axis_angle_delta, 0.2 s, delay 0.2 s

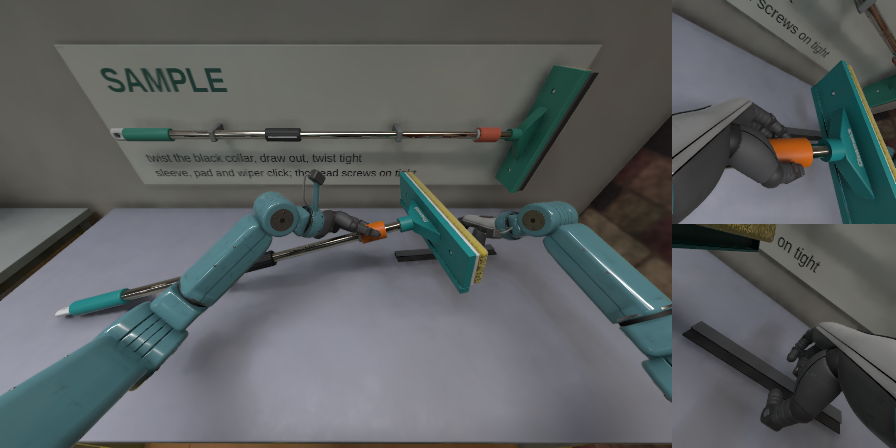R 605 -346 64, -1 21 -98, 100 9 1, 29, tips 16 17 107, 16 78 108, 6 43 75. L 538 -82 184, -19 -95 -25, -81 1 59, 31, tips 15 -23 124, 21 -70 126, 3 -68 125. Base. Head 0 41. Camera 168 0 532, 75 0 -66, 0 -100 0

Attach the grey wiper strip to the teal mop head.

right position: 2.0 0.6 -1.8; rotation: -1.00 -0.03 0.01 10.4; gripper: 3.0; thumb: 0.0 0.0 0.0; index: 0.0 0.0 0.1; middle: 0.0 0.0 0.0
left position: 0.0 0.0 0.1; rotation: 0.57 0.32 0.76 0.2; gripper: 1.5; thumb: 0.7 -3.5 -1.3; index: -0.1 2.6 -1.0; middle: 0.1 1.2 -0.5
